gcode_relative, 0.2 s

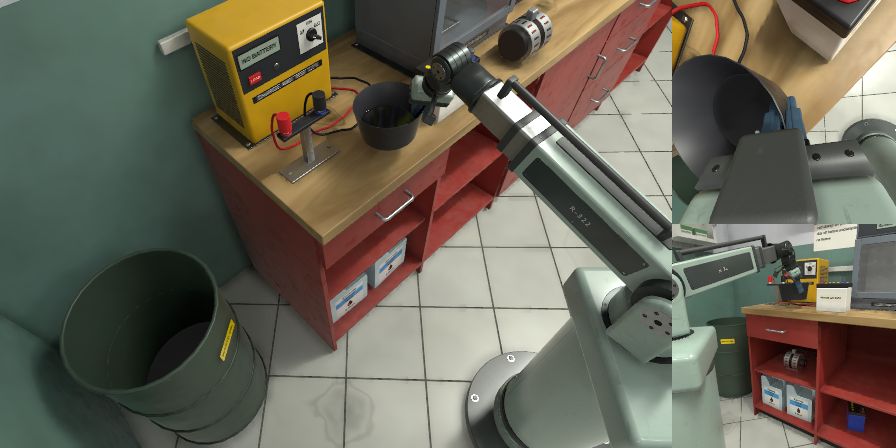R 463 -532 967, 20 -43 -88, -98 -5 -20, 10. Camera 590 361 1682, 8 -59 -80, -100 -5 -6

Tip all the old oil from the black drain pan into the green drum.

G91 G1 X9.7 Y40.3 Z6.2 A-0.1 B-1.9 C6.7 S0.0
